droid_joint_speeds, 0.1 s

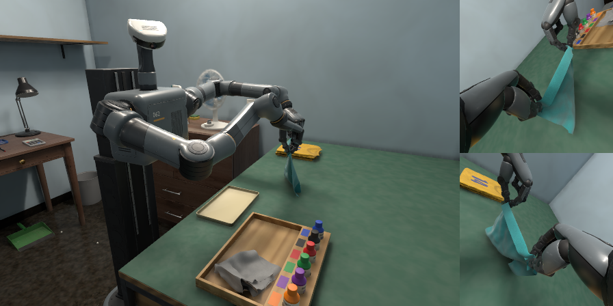R joints 70 14 -58 95 44 -72 38, 537 217 208, 7 7 -100, 66 75 10, 0, tips 18 35 123, 24 53 124, 6 47 124, -14 43 56. L joints -31 96 32 115 107 -48 -12, 508 406 204, 7 -5 -100, -87 48 -9, 0, tips 18 -43 121, 24 -57 125, 6 -55 123, -14 -43 57. Torso joints 595. Base. Camera 729 -789 536, -39 86 -33, 91 41 0

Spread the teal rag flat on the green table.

[-0.01, 0.21, 0.18, -0.05, -0.08, 0.00, 0.04, 1.00, 0.000, 0.000, 0.000, 0.000, 0.000, 0.000, 0.000, 0.000, 0.000, 0.000, 0.000, 0.000, 0.48, 1.53, -0.90, -0.51, 1.59, 0.96, -0.52, 1.00, 0.000, 0.000, 0.000, 0.000, 0.000, 0.000, 0.000, 0.000, 0.000, 0.000, 0.000, 0.000, 0.001, 0.000, 0.000, 0.00]
